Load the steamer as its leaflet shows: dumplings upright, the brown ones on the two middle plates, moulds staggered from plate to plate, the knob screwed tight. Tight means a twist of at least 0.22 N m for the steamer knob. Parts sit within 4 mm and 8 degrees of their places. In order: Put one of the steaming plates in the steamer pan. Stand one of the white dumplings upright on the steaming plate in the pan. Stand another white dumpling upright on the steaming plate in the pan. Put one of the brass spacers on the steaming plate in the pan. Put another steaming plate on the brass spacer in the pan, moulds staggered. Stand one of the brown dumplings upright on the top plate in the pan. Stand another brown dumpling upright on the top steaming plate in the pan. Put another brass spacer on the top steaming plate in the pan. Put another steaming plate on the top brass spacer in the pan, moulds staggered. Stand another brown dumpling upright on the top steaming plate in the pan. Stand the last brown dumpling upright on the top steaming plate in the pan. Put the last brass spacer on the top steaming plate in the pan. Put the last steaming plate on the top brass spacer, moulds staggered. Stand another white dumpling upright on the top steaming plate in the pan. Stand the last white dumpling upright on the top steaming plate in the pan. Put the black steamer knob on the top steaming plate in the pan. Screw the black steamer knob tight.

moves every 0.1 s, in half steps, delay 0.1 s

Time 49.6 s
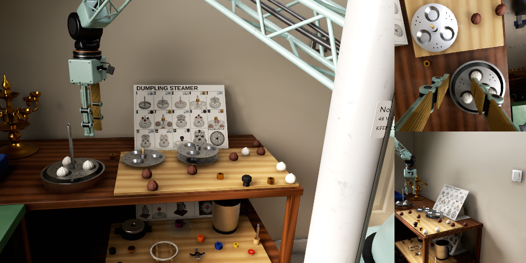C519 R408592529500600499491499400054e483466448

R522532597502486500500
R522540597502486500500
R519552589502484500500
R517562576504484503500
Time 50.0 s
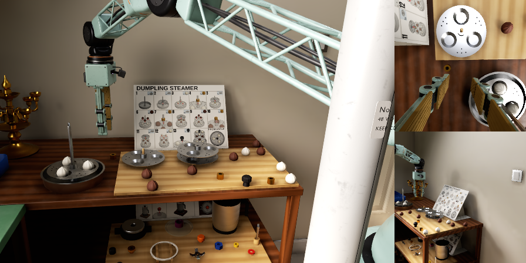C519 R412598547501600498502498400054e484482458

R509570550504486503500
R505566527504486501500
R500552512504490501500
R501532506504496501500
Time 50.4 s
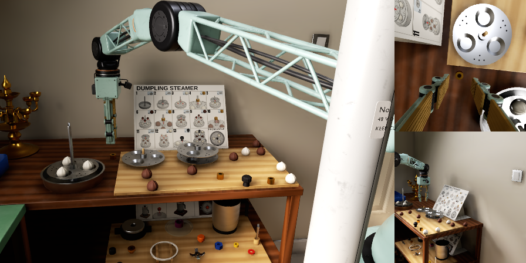C519 R414612556500600498513498401054e485503466

R502514502
hold
hold
hold
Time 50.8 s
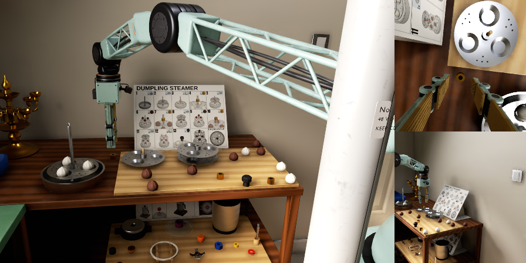C519 R414614557500600500514500401054e485503466

R500522500
R500544500
R498556500
R498548500
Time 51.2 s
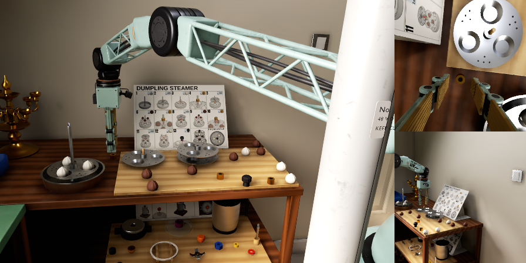C519 R414621556500600500514499401054e485506466

R500534500
R500524500
R500508500
hold
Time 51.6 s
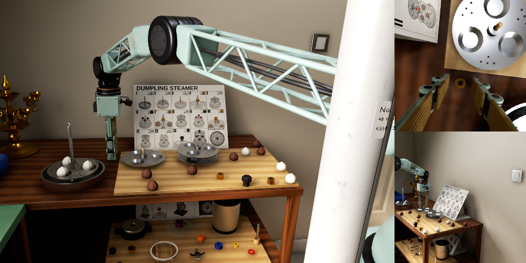C519 R414627556500600500514500401054e484511467

hold
hold
R500500500500500500463
hold
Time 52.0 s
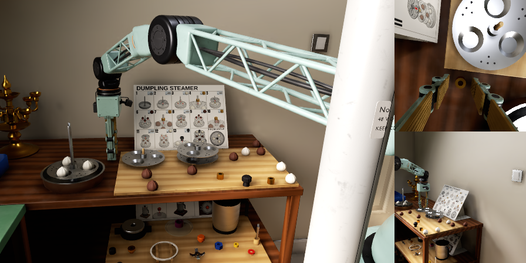C519 R414628556500600500514500401054e484511467

hold
hold
hold
hold
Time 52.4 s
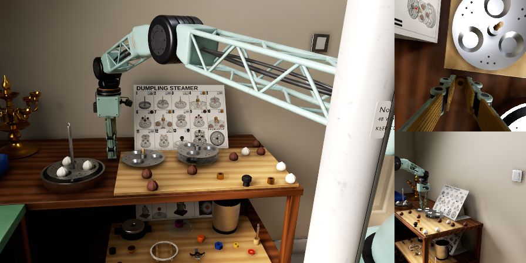C519 R414628556500600500514500401024e484511467

R500498500
R500488500
R500474500500500500490
R500458500
R500452500
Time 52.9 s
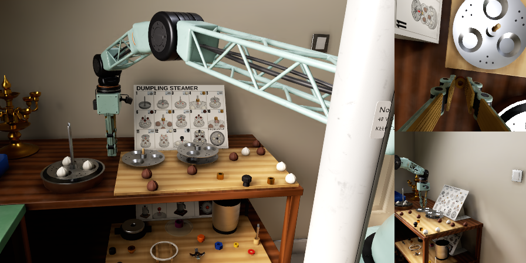C519 R414622556500600500514500401024e484507467

R500458498
R500470498
R500486500
hold
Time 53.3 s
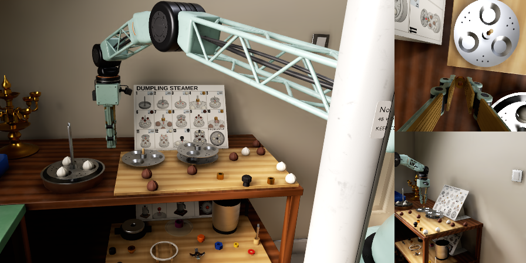C519 R414615556500600500514500401024e485503466

R500502500
hold
hold
hold
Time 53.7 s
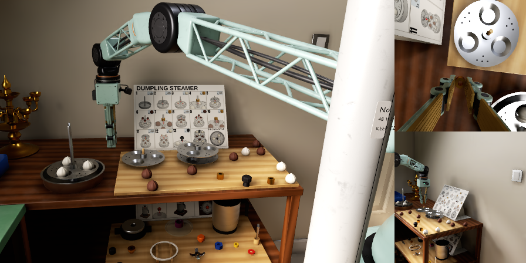C519 R414615556500600500514500401024e485504466

R499474494500506500500
R495444485500514500500
R485418467500516500500
R478418453500516500500
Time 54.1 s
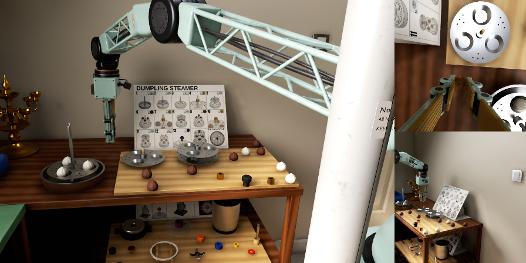C519 R412605553499600500505500400024e485493463

R474420439498518498500
R470424430498518498500
R466432425498516498500
R465434423496516497500
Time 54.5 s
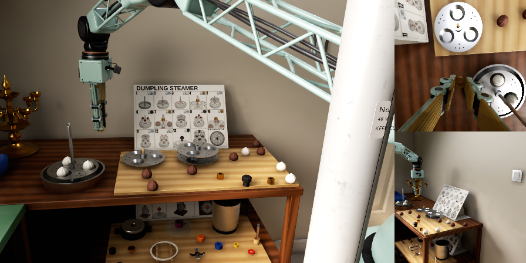C519 R406589538499600502492502400024e482473452

R465438423496516499500
R465440423496516499500
R465440421496516499500
R465448423496516499500
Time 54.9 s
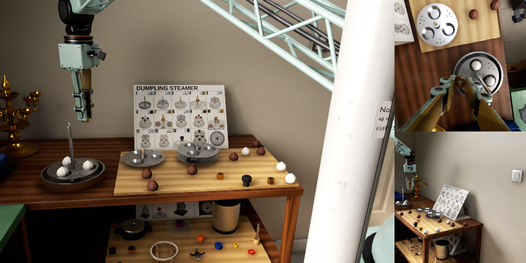C519 R398575521499600501479501402024e480458440

R468462429496518497500
R473478443498516500500
R482500462498510500500
R491512482498506500500
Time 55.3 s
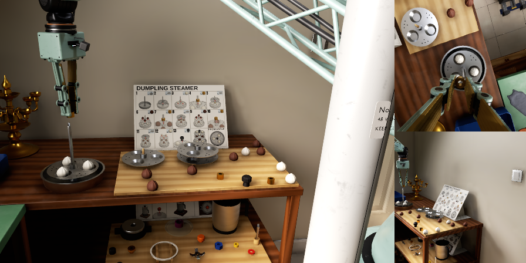C519 R392570508500600501468501405024e478452432

R497514495
hold
hold
hold
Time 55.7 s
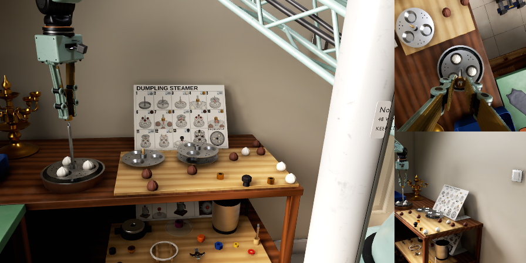C519 R392572507500600501467501406024e477453433

R498510500
R498520500
R498526502
R500524500
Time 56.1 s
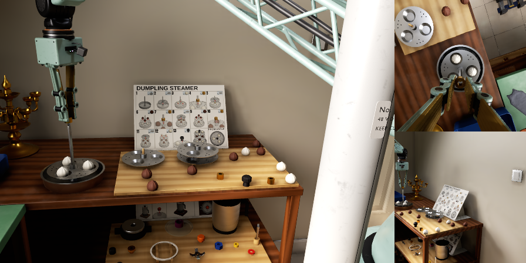C519 R392575507500600500467500406024e476455433

R500522500
R500522500
R500536500
R500554500
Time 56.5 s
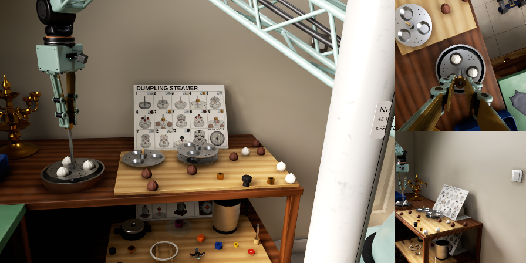C519 R392581507500600500467500406024e475457434

R500570500
R500576500
R498580500
R498576502
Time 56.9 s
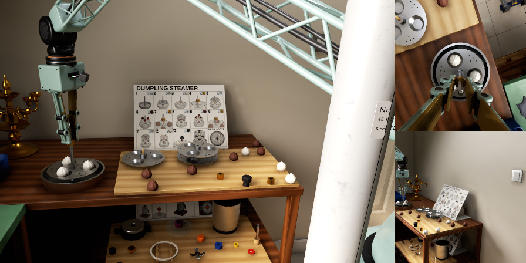C519 R392598507501600500467500406024e472465437

R500566500
R500554500
R500538500
R500524500
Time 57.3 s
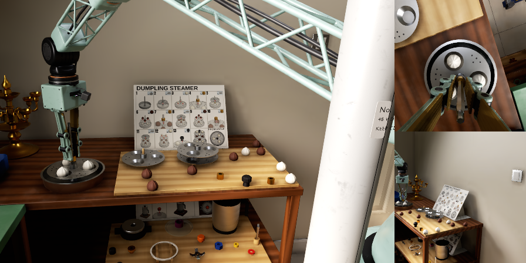C519 R392611507500600500467500406024e470471438

R500510500
hold
hold
R500502500500500500522
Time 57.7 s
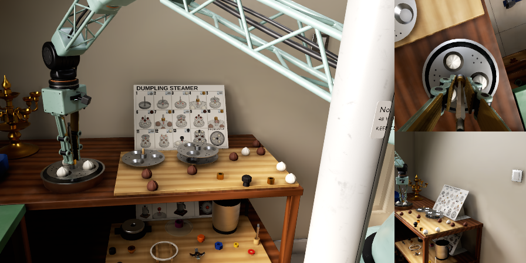C519 R392612507500600500467500406024e470471439

hold
hold
hold
hold
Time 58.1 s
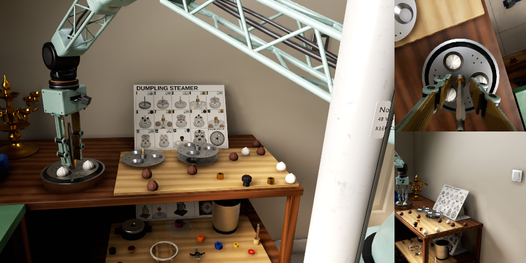C519 R392612507500600500467500406046e470471439

hold
R500484500500496500500
R500458500500488500500
R500428500500482500500
R500408500498480500500
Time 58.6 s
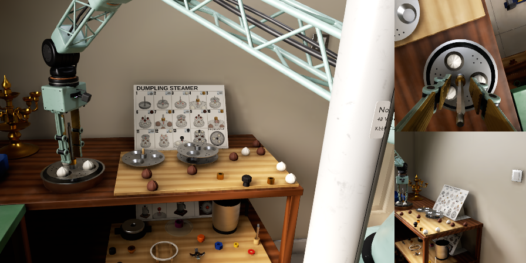C519 R392608507500600501471501404046e471469438

R500398500498480500500
R500394500498480498500
R500396500498480498500
R500398500498480498500
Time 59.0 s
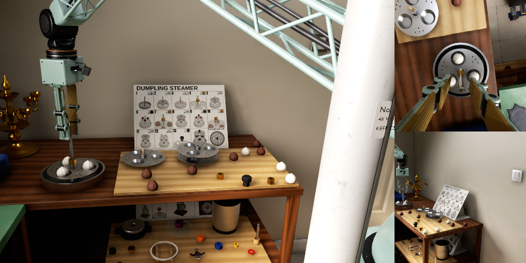C519 R392586507499600501487501401046e475458435

R502394500498480498500
R502396500498480498500
R518420515498480500500
R547462535498480500500
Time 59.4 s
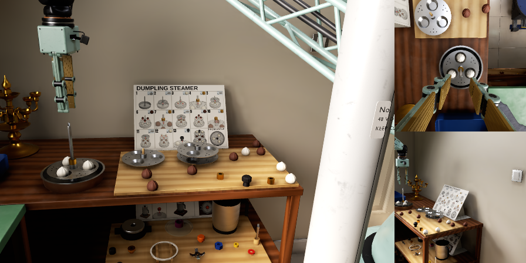C519 R392562507500600501502501400046e479450431

R568506551498482498500
R574540554498482498500
R570556553500480500500
R572560553500480500500
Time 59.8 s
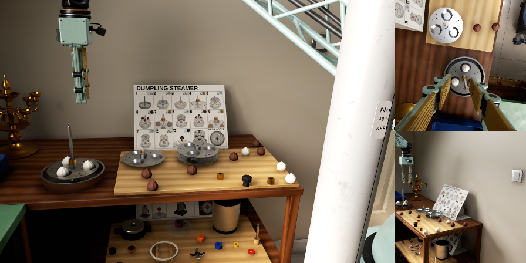C519 R405561517500600500517500402046e486447436

R570556551500480500500
R570558553500480498500
R572556551502482498500
R572556551502482500500
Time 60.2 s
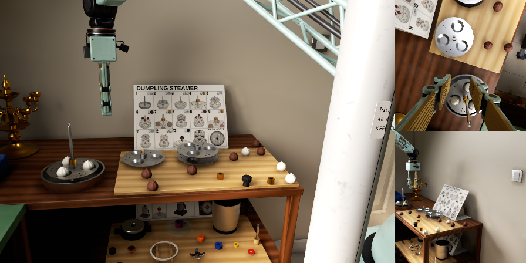C519 R420574529500600499533499406046e493449445

R572556551502480500500
R570558553502480498500
R565562548502480498500
R558568543502482500500
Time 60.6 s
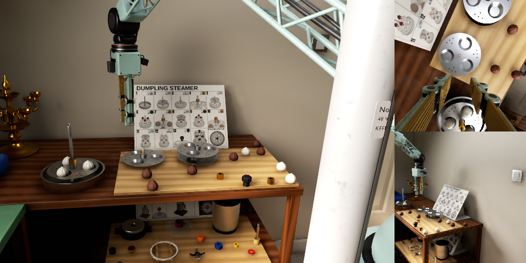C519 R436587540500600499547499412046e500454454

R545574532502482500500
R527568521502480498500
R512556510502484498500
R505538505504492501500
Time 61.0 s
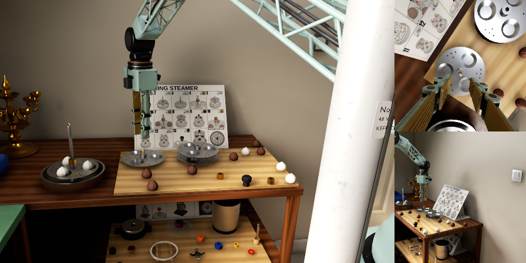C519 R446604548500600499561499421046e503463463

R502518500504496501500
R500508498
hold
hold
